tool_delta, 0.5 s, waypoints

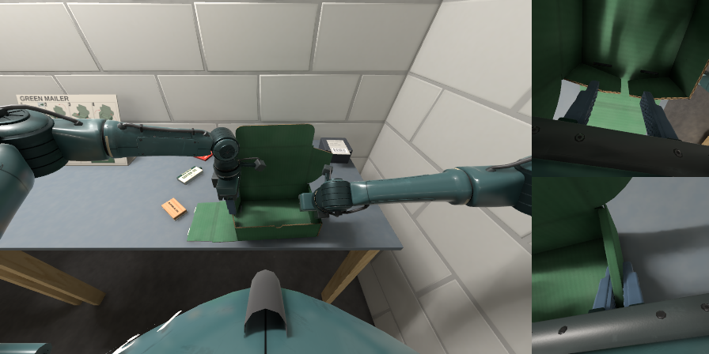R 150 467 375, -3 84 54, 100 0 5, 9. L -99 425 356, -1 100 1, -1 1 -100, 56. Base. Head 0 42. Camera 506, 0 67 74, 100 0 0

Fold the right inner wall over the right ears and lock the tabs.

R485497522501500500499 L500500506499500500501 B500500500
